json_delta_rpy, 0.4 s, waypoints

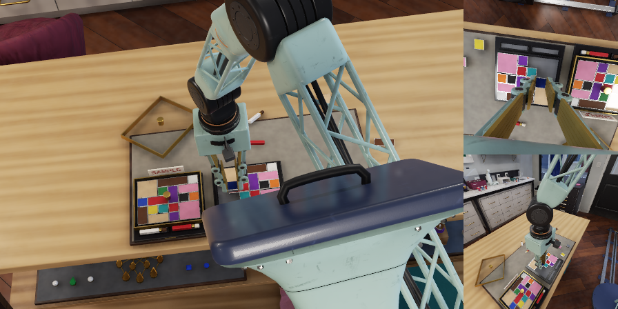R 686 333 876, -1 -2 -100, 1 100 -2, 25. Base. Camera -290 300 2301, 60 1 -80, -9 -99 -8

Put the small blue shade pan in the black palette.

{"arm": {"position": {"x": 5.6, "y": 25.0, "z": -9.7}, "rotation": {"roll": 1.1, "pitch": -0.4, "yaw": 0.2}, "grip": 0.12}, "base": {"forward": 0.0, "left": -0.1, "turn_left": 0.0}}
